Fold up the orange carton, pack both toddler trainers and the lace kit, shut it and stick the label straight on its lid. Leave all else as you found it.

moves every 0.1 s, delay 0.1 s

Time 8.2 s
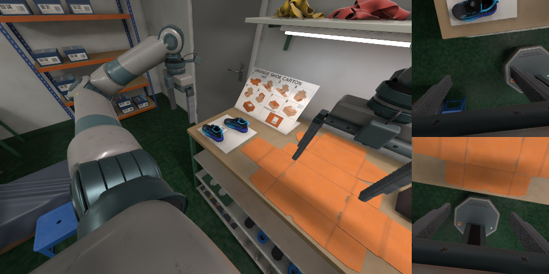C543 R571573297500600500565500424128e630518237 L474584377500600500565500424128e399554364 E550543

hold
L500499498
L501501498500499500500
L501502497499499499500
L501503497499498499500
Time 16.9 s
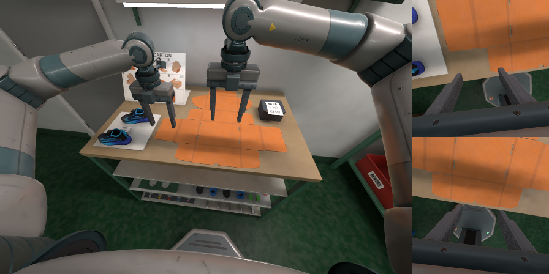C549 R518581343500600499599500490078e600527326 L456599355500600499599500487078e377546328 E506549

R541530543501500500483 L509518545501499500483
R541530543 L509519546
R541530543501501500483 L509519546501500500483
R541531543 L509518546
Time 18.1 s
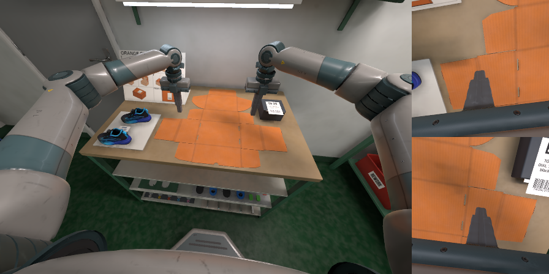C549 R560613388500600499599500488000e613548322 L465618402500600499599500487000e405554342 E506549

R536535540 L507528537
R529544532 L505534529
R520550523 L503539522
R510547512 L502537512
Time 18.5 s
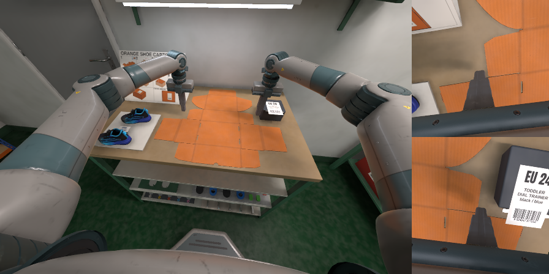C549 R572625402499600499599501488000e609555325 L467628415500600498599500487000e418559346 E506549

R503535505 L501531505
R499519501 L500518501
R499508499
L499507499
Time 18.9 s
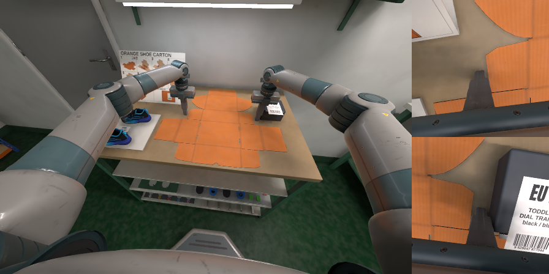C549 R575638406500600500599500488000e606562326 L468638419500600500599500487000e423565346 E506549

hold
hold
R494503500 L504504498
R490501500 L509502497
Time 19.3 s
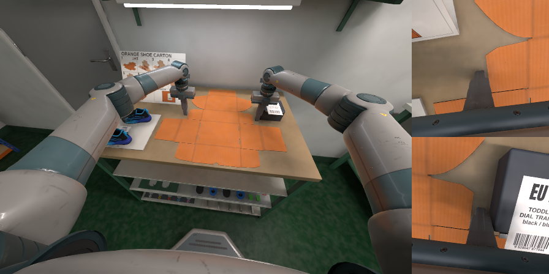C549 R575638406500600501599500488000e606562327 L468638420500600500599500487000e423565347 E506549

R489499501 L510500497
L510499497
R494496500 L506497498500500499500
R496494499500500501500 L504495498500500498500
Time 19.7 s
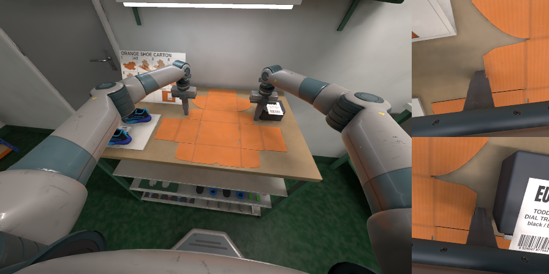C549 R573638406500600500599500488000e604562327 L469638419499600500599501488000e424565347 E506549

R497490498501500506500 L503492498499500493500e496497499
R496487498502500512500 L503488498499500488500
R494485498503500519500 L504485497498500482500
R493483499503500522500 L506483497497500478500
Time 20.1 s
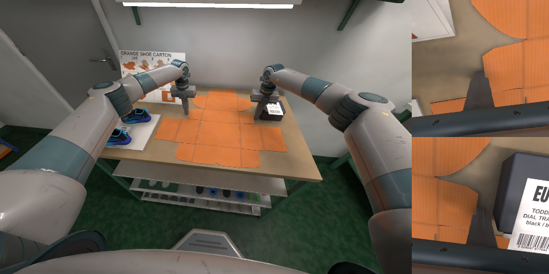C549 R573636406495600501599505488000e607561325 L470636418505600499599495488000e422564346 E506549

R491481500503500524500 L509480497497500476500
R488479501503500525500 L512478497497500474500
R484478501503500526500 L515478497497500474500
R480476501503500525500 L519477496497500474500
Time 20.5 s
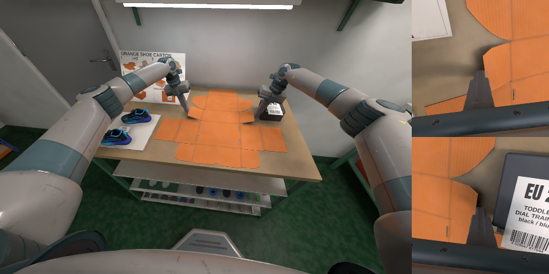C549 R571631406470595504595530488000e615564321 L472631418530595496595470489000e413566344 E506549

R475478502503500522500 L523478496497500478500
R472480502502500518500 L528480495498500482500
R467483502501500512500 L532484495499500488500
R464488503 L536488494e514501504
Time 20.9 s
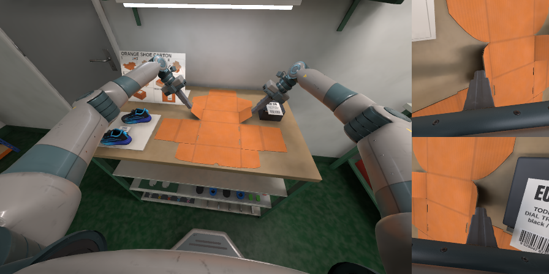C549 R565623407447584507584554490000e618568318 L478623418554584493584446490000e410570343 E506549

R460495503500499503500 L539495494e520499506
R459502503 L541501494
R462506503500500499500 L537507494500500502500
R466512502500500496500 L533513493500500504500
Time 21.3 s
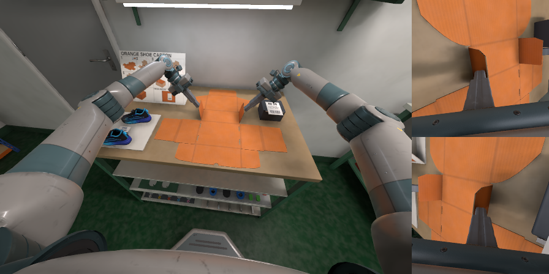C549 R553621408442581507580559490000e614569320 L490621416558581493580441490000e414570343 E506549

R472520502500500492500 L527520494501500507500
R477524502499500491500 L522524496501500509500
R483526501499500493500 L516526497
R486524500 L514524497501500504500
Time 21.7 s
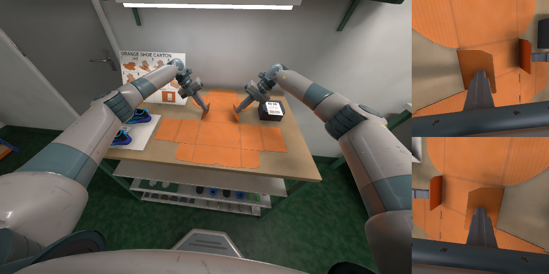C549 R543627410447585507584553490000e607570324 L500627415553585493584447490000e422572345 E506549

R484519500500500498500 L515519496
R479512501 L520513496
R481506501 L518506496
R489498500 L511499497
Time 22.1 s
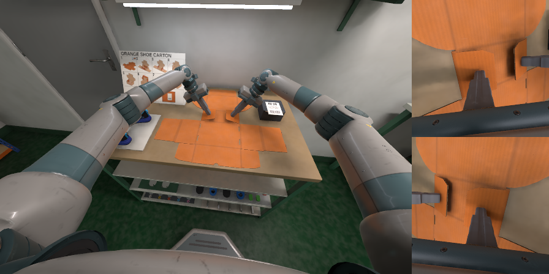C549 R537634410450587506586550490000e601572326 L506634414549587494586450490000e427574345 E506549

R496479499 L504479498
R500458497e503476503 L500458497500500500500e498477504
R504445488500500498500 L493445490500500503500e488469503
R510447476500500495500 L484446479501500505500e475469502
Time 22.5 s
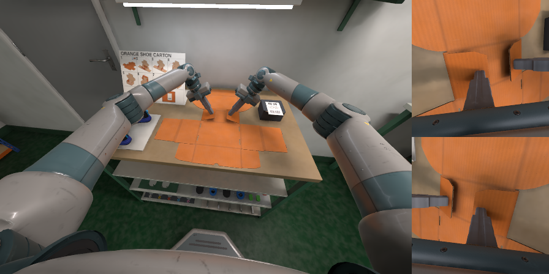C549 R534629410451587506586550490000e600569327 L508629413549587494586450490000e428572345 E506549

R516465460499500491500 L474465465501500509500
R522485448498500489500 L465485455501500511500
R526501441498500488500 L460501449501500513500
R527508439498500487500 L458508447501500513500
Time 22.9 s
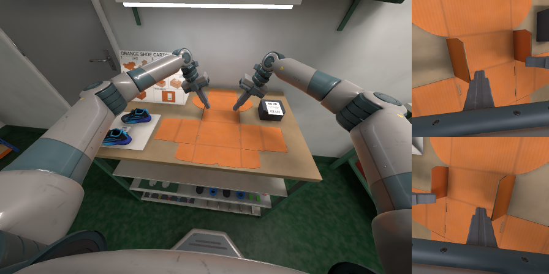C549 R539615400458591506590542489000e612560323 L501616404542591496590458489000e416563345 E506549

R528511438497500487500 L458510446501501513500
R527511438497500487500 L458510446500501513500e462495486
R527511438497500487500 L458510446500501513500
R527510438497499487500 L458510447500500513500
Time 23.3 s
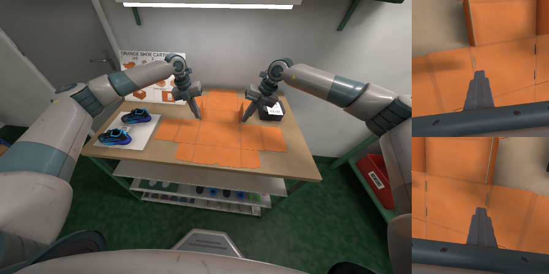C549 R548618380472596505595528488000e625557314 L488619387527596498595472488000e399562340 E506549

R528511438497499486500 L458511446500500514500
R528511438497499486500 L458511446501500514500
R527511437497500486500e520496481 L458511446501500514500
R526513439498500487500e518496482 L459513448501500513500
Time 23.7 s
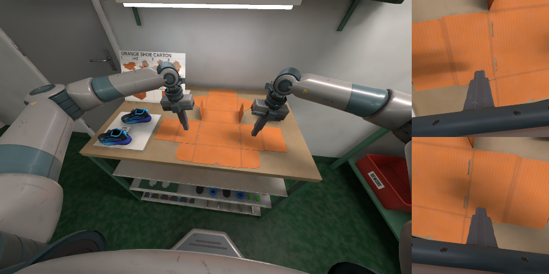C549 R557622359488599502598513488000e634556307 L474622369512599499599488488000e388561335 E506549

R523523447498500491500 L464523455500500509500
R518533459 L472533464499500506500
R511529475498500498500 L482529477
R505517488499500499500 L492517489
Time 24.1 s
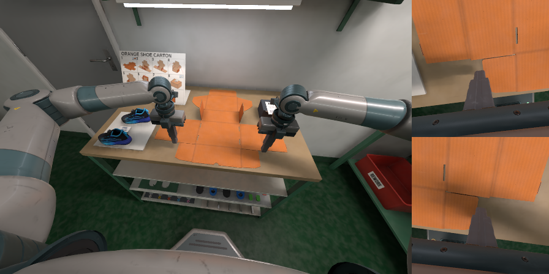C549 R565629341499600501599501488000e641556301 L462629354501600501599499488000e380563330 E506549

hold
hold
hold
hold
R500499499
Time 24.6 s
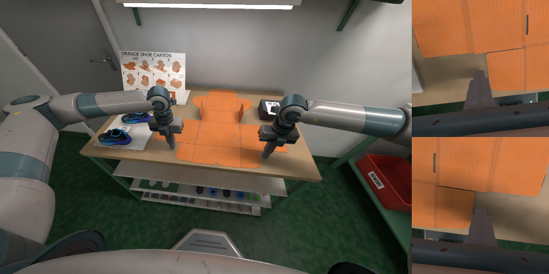C549 R567634338500600500599500488000e642559299 L459634351499600500599501488000e378565328 E506549

hold
R500498498 L499499500
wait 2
R500499499
hold
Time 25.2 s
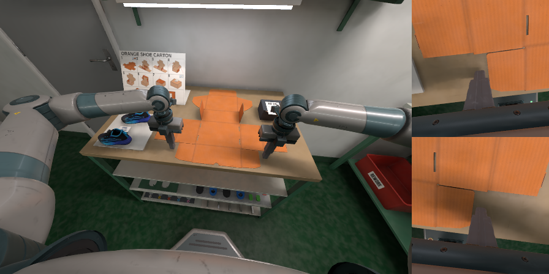C549 R567633338500600500599500488000e642558299 L459634352499600500599501488000e378565328 E506549

hold
R499509499 L501508499
R498517499 L503516498500501499500
R494517499 L507516498
R491509500 L509509498
R492501500 L507501498
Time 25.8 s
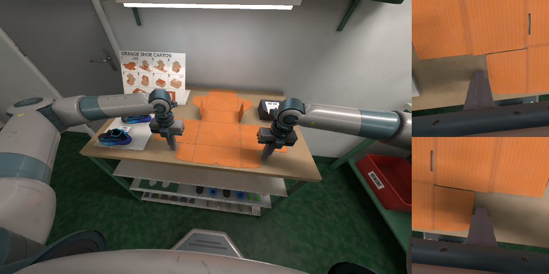C549 R566638338500600500599500488000e641561299 L460638351500600499599500488000e379567328 E506549

L504499498501500500500
R498497499 L502497499e502496502
R498494499500500501500 L502495499500500499500
R498491499501500506500 L503491499499500494500
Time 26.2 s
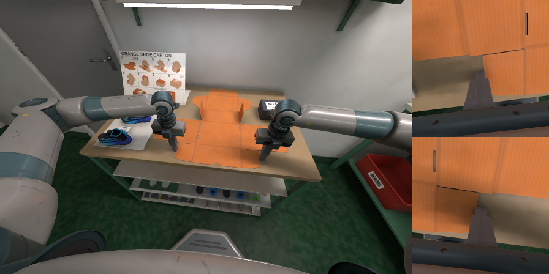C549 R565638338500600500599500488000e640561300 L462638351499600500599501488000e380567329 E506549

R497488499502500512500 L503489498499500487500
R495486499502500519500 L505486498498500481500
R493484499503500522500 L506484497497500478500
R491481500503500524500 L508481498497500476500
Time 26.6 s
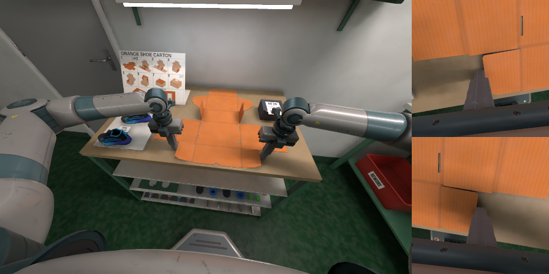C549 R564635338490600501599510487000e644561295 L462635351510599499599490488000e374567325 E506549

R489479501504500525500 L511479498497500475500
R485478502504500526500 L515478498497500474500
R481478502504500526500e515505471 L519477497497500474500
R477478502503500523500 L523478496498500477500
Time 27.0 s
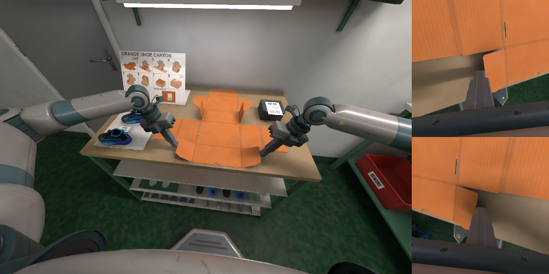C549 R562629339463593505592537488000e653563282 L465629351537593495592463489000e364568316 E506549

R473480503502500519500 L527480496498500481500
R468483503501500512500 L531484495
R465488503 L534489495499500494500
R461495504 L538495494
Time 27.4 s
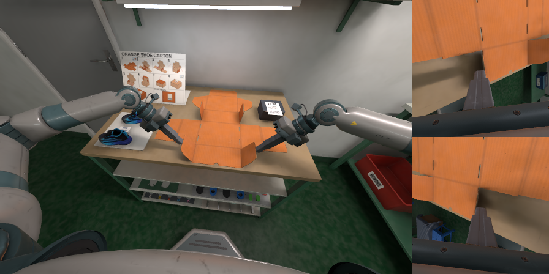C549 R554622340443582507581557490000e655564278 L472622351557582493581443490000e361571312 E506549

R460502504 L540502494e525505524
R462507504500500498500 L537507494500500501500
R466513502500500496500 L533513494501500504500
R472520502500500493500e475504534 L527520494501500507500
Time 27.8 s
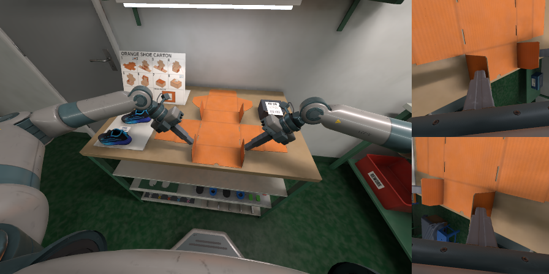C549 R541621341442581507581558489000e649566287 L485621348558581493581442490000e369572319 E506549

R478524502499500492500 L522524496502500509500
R484525501499500493500 L517526497501500507500
R486524500 L514524498
R483519501 L517519496
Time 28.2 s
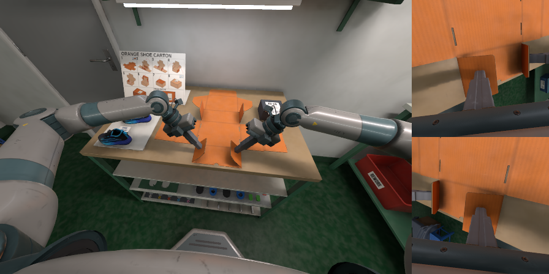C549 R533629342449586506585551489000e642568297 L493629347550586494585449489000e378575326 E506549

R479513501 L520513496
R482506501 L518506496
R489500500 L510499498
R496482500 L503479499
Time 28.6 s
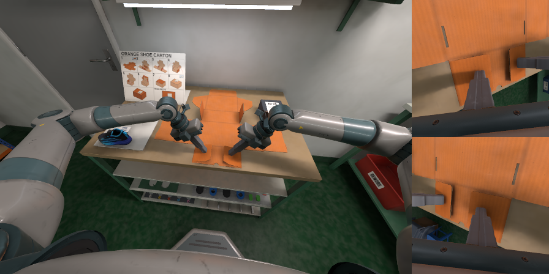C549 R527634343450587506586550489000e637571302 L499634346550587494586450489000e384578329 E506549

R499464500501500498500 L500460499501502500500
R501452506500500494500e492467515 L500453499504511502500e508469512
R503453513499500490500e483460523 L500460498507522505500
R506464526498500486500 L500469499509531507500
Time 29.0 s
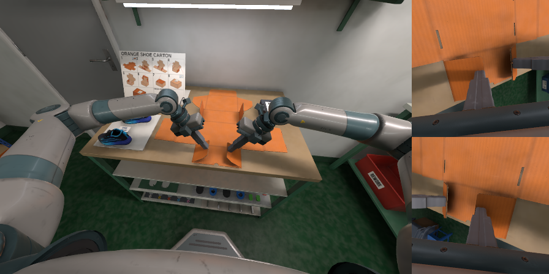C549 R526625343452588506587548489000e636566304 L500625346549587493586451486000e385573331 E506549

R508477536498500484511 L500474500510536509500
R510489543498500484500 L498475500511537509500
R510495546498500484529 L496476499511538509530
R511500545498500485500 L491479499511538509500
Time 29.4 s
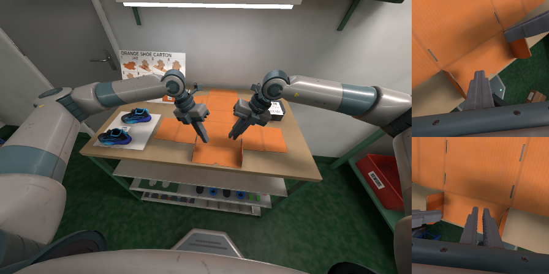C549 R529615354468595504594533488011e626554314 L500614346537592487577462449000e393563337 E506549

R510502543499500485531 L486483501511538509540
R509506540499500486500 L480490502512537509533e513481506
R508510537500500487532 L478495502511537509540e508483504
R507517533500500487500 L477499502511537509532
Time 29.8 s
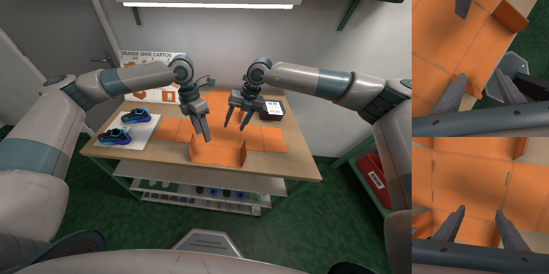C549 R532616369484599501598516488067e614550322 L496609347521597487549478416063e399556340 E506549

R507525528500500488532 L477502502511538509538
R505531521500500491500 L477503503512538509500
R503533515500500494500 L478503502511536509500
R501525508 L484501502508525506500
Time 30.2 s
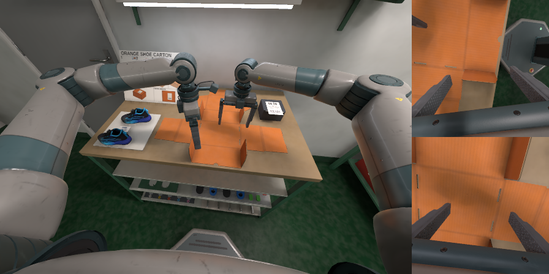C549 R534624380498600500599502488128e603551328 L488609348506600494509493401128e401552341 E506549

hold
hold
hold
hold
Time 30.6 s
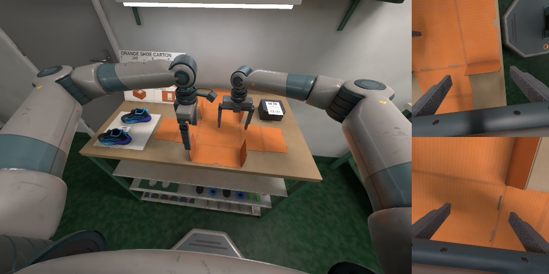C549 R535630382500600499599500488128e600554329 L484610349500600500487500401128e400550341 E506549

hold
hold
R500511498 L500516498
R500522497 L499533498500501500500
R501531497 L499547499
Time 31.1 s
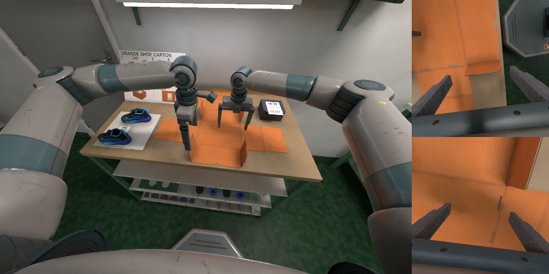C549 R535632382500600500599500488128e600554329 L484612349500600500488500401128e400551341 E506549

R500529498 L499547500
R500520498 L500534502
R501516498 L501518504501500500500
L501502509
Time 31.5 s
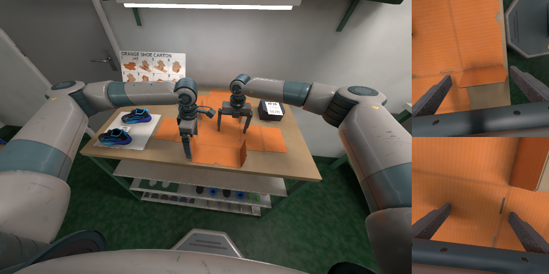C549 R535637383500600501599500488127e600558330 L484627349500600500487500401128e400561341 E506549

L502492511
L503485513
L503482514e506487503
L503481516e506486503
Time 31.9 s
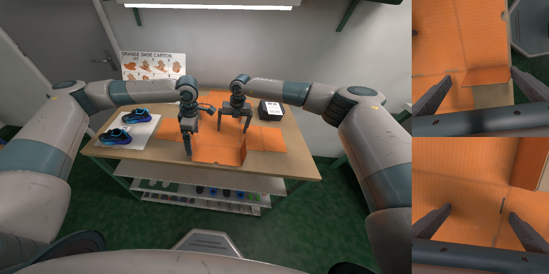C549 R535637383500600500599500488127e600559330 L485624353500600500486500401128e401560342 E506549

L503481518e506485503
L503481521
L504480524
L504481527
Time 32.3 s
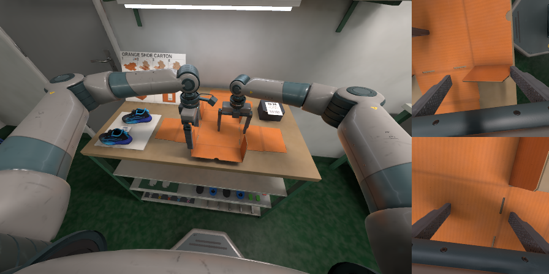C549 R535638383500600501599500487127e600559330 L485618358500600499487499401128e402556343 E506549

L505482530
L505485532
L505488534
L505492535
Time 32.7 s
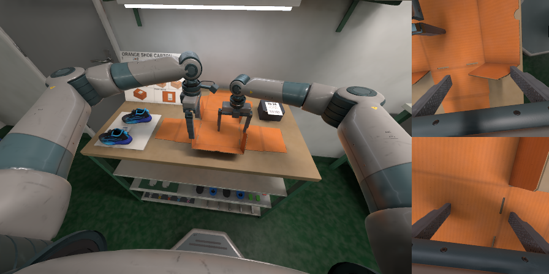C549 R535638383500600500599500488127e600559330 L487612367500600498487498401128e406552344 E506549

L505495536
L505499536
L506502537
L506505544
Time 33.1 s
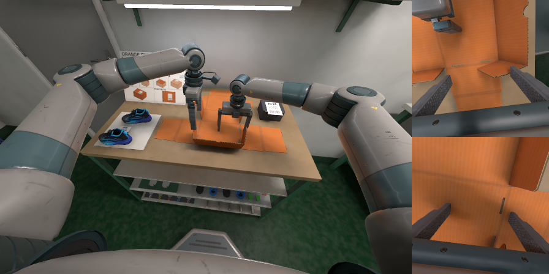C549 R535637383500600500599500488127e600559330 L488610378500600498487498401128e411551346 E506549

L507507551e529499507
L507504557
R501514498 L508500559
R501507498 L508498560
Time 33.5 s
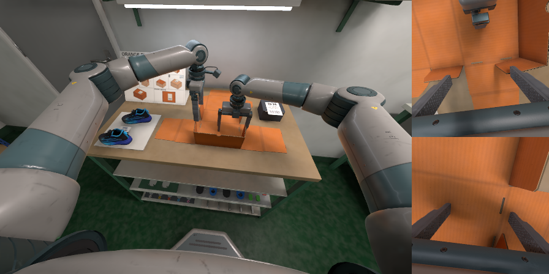C549 R534638383500600500599500488127e600559330 L491611395500600499487499401128e419551348 E506549

R501499498 L507500557
R501497498500500500500 L505513547
R501498498 L503528532
R500506498 L501541515
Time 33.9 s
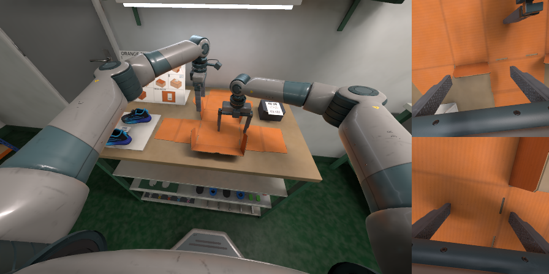C549 R534637381500600500599500487128e600558328 L493613412500600499487499401128e435550348 E506549

R499514498 L500545503
R499516498 L500533497e503517500
L499519498
hold
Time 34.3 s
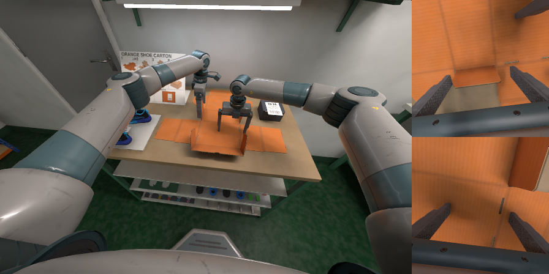C549 R535638383500600501599500487128e600559329 L493627415500600500487500401128e439558349 E506549

L500502501
hold
hold
L500501498
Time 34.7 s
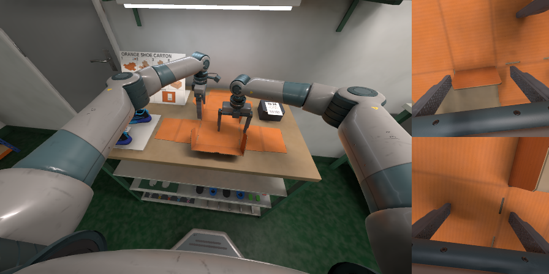C549 R535638383500600501599500487128e600559330 L493627415500600500487500401128e439558349 E506549

L499501496
L498497492
L498490490
L498485487
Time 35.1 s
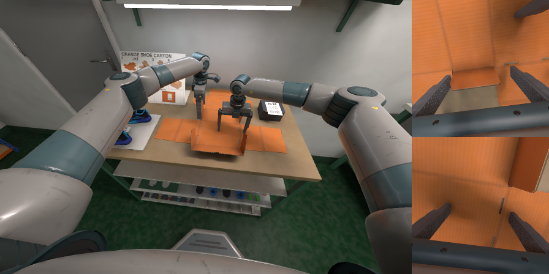C549 R535638383500600500599500487128e600559330 L493627414500600501487501401128e437558349 E506549

L498483485
L498483483
L498483482
L497483479
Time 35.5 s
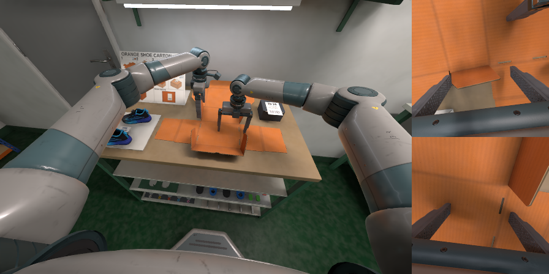C549 R535638382500600500599500488128e600559329 L492621410500600502487502401128e432555349 E506549

L497482476
L496483472
L496484470
L495487467
